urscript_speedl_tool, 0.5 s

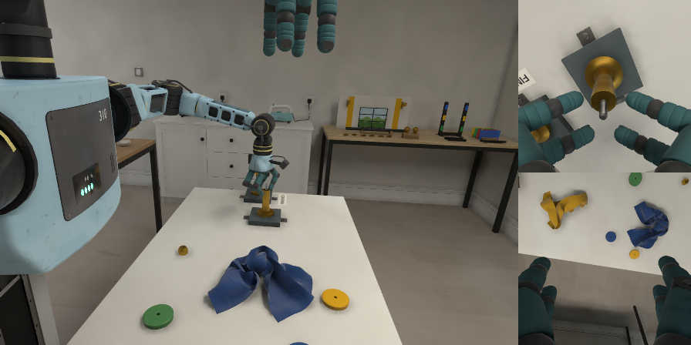R 36 -27 367, 0 100 0, -8 0 100, 112, tips 19 -66 131, 19 66 131, -19 66 131, -19 -66 131. L 17 386 933, 0 100 0, -54 0 -84, 38, tips 19 27 113, 19 -27 113, -19 -18 108, -19 18 108. Base. Camera 475, 1 32 95, 100 -3 0

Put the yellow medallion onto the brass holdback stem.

speedl(in_tool([0.000, -0.001, 0.000, 0.00, 0.00, 0.00]), a=5) # right
rq_move(0) # right
set_thumb([0.000, 0.000, 0.000]) # right
set_index([0.000, 0.000, 0.000]) # right
set_middle([0.000, 0.000, 0.000]) # right
set_ring([0.000, 0.000, 0.000]) # right
speedl(in_tool([0.162, 0.111, -0.096, 0.00, -0.01, -0.15]), a=5) # left
rq_move(133) # left
set_thumb([0.000, -0.009, -0.004]) # left
set_index([0.000, 0.012, -0.006]) # left
set_middle([0.000, -0.004, 0.002]) # left
set_ring([0.000, 0.004, 0.002]) # left
set_base([0.000, 0.000, 0.000])
